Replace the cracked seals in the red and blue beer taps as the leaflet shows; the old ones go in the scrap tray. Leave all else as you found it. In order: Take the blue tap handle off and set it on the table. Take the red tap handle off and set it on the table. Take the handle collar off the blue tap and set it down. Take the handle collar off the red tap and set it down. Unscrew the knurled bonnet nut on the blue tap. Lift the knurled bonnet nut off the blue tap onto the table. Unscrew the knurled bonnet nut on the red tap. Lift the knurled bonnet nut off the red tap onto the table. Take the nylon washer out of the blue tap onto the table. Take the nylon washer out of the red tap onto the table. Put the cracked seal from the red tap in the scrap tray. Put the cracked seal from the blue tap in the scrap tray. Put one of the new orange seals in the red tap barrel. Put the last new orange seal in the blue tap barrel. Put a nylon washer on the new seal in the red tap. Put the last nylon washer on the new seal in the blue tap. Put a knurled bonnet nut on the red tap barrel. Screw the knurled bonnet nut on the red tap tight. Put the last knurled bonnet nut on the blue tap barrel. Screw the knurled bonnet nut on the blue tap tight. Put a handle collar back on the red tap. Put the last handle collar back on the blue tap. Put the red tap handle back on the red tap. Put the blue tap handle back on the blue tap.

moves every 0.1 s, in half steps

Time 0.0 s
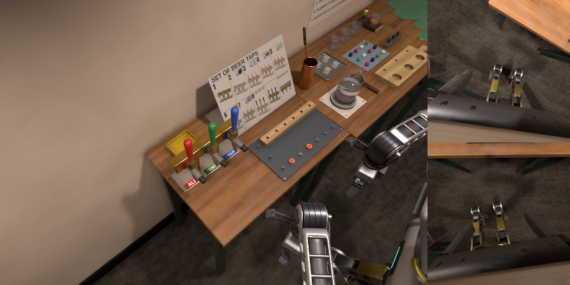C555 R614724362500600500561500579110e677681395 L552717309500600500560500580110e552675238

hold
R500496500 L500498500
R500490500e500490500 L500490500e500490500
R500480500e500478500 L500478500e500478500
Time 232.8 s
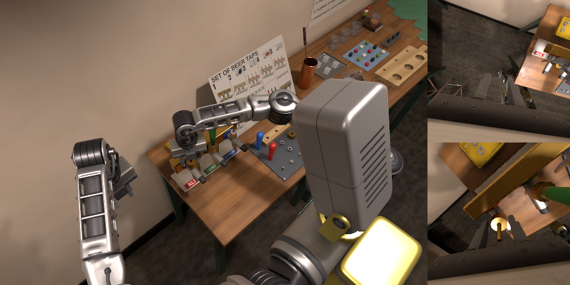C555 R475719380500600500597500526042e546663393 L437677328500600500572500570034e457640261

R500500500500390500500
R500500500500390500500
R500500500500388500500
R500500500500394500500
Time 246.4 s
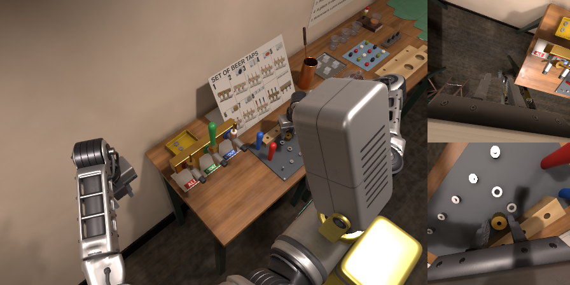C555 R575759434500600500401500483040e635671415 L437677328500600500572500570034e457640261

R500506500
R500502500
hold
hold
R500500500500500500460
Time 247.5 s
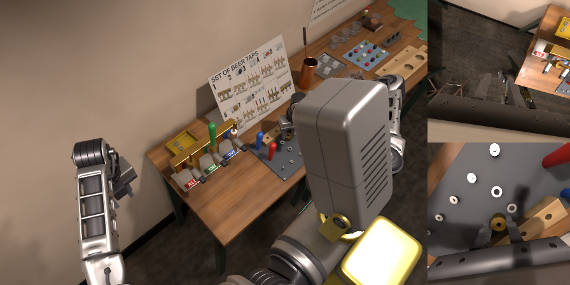C555 R575760435500600500401500483031e635671415 L437677328500600500572500570034e457640261

R500476500500498500500
R492458497500488500500
R479446492500474500500
R468440488500466500500
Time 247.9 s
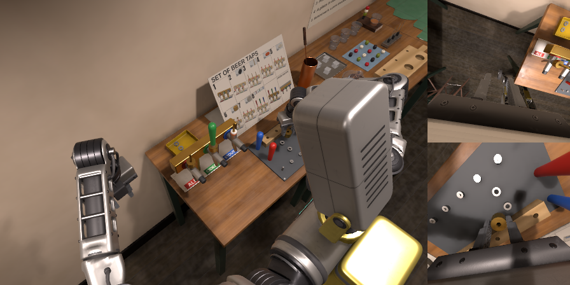C555 R572750434500600500404500471031e636669414 L437677328500600500572500570034e457640261

R462438485500464500500
R460442485500462500500
R460442485500462500500
R458442485500464500500
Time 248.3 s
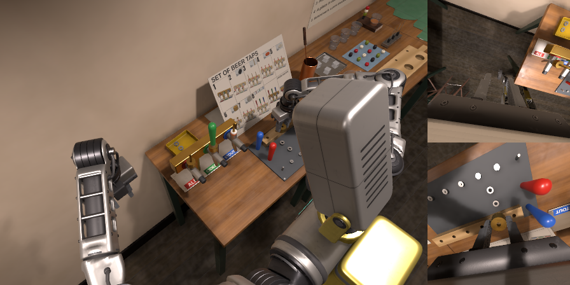C555 R564739431500600501414500448031e633666416 L437677328500600500572500570034e457640261

R458442483498464500500e470474509
R460444485498462500500e466470508
R460442485500462500500e468474507
R458442485500464500500
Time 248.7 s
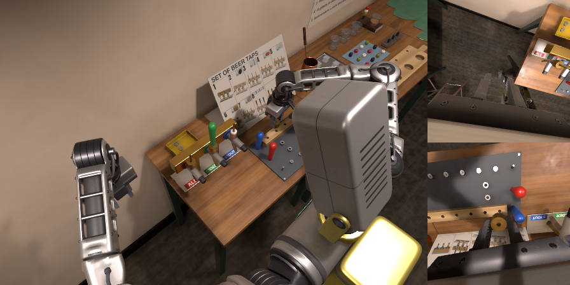C555 R554725427500600500435500424031e626661418 L437677328500600500572500570034e457640261

R458444485500464500500
R458446485500464500500
R456444484500464500500
R454446482500462500500
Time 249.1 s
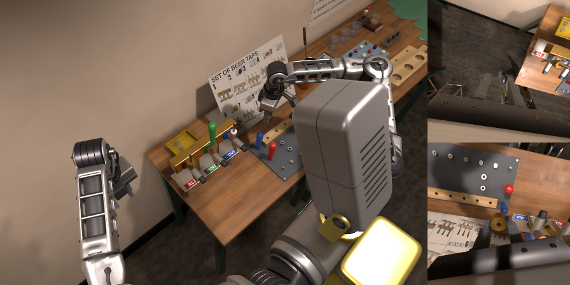C555 R546714424500600500454500411031e618656419 L437677328500600500572500570034e457640261

R454448482500462500500
R452450484500464500500
R448452481500464500500
R447456479500464500500
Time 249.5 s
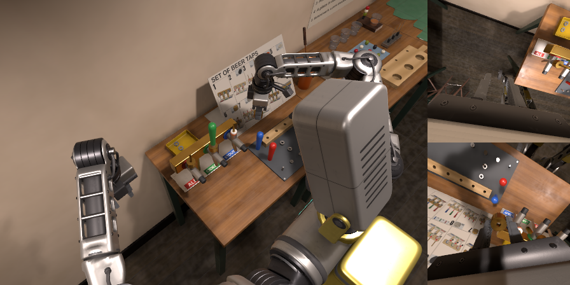C555 R534702420500600500484500401031e607651419 L437677328500600500572500570034e457640261

R445460478500462500500
R441466478500462500500
R437474477500464500500e439480488
R439488477500464500500
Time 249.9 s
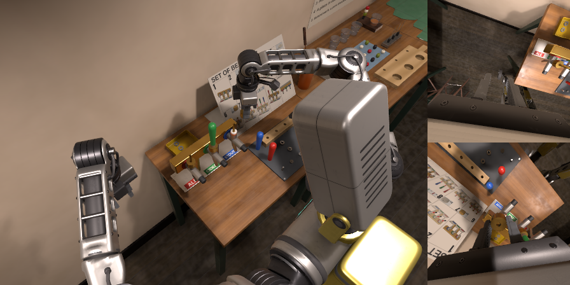C555 R521696415501600500512500401031e594647417 L437677328500600500572500570034e457640261

R443504480500466502500
R456520484500474502500
R477530492500484500500
R494526497500492500500
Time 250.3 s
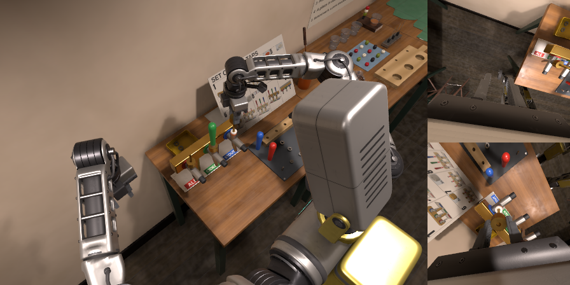C555 R513700412501600500529500404031e585648416 L437677328500600500572500570034e457640261

R500514500
hold
hold
R500502500
R500504498
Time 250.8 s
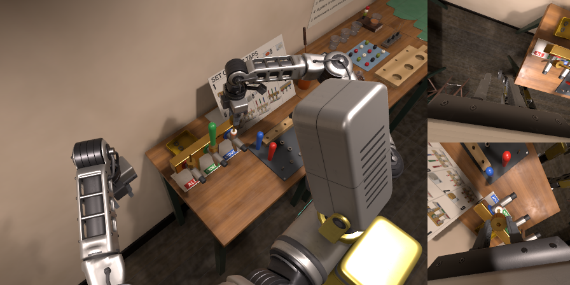C555 R513702412500600500529500404031e585649416 L437677328500600500572500570034e457640261

R500510498
R500516500
R500526500
R500536500
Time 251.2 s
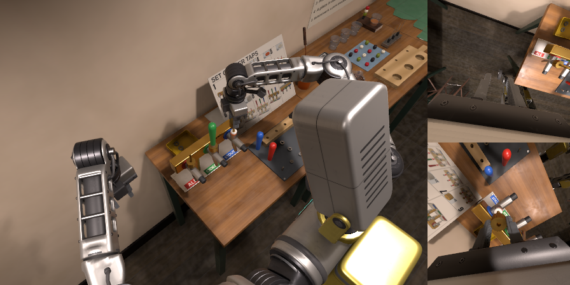C555 R513706412500600500529500404031e585651417 L437677328500600500572500570034e457640261

R502544500
R502546500
R502542500
R500536500
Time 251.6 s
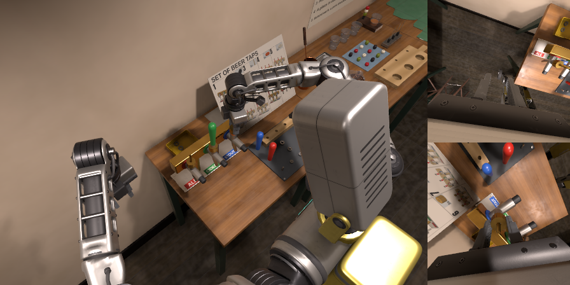C555 R514715412500600500529499404031e585655418 L437677328500600500572500570034e457640261

R500528500
R498520500500502500500
R500510500500516500500
R500506500500536500500
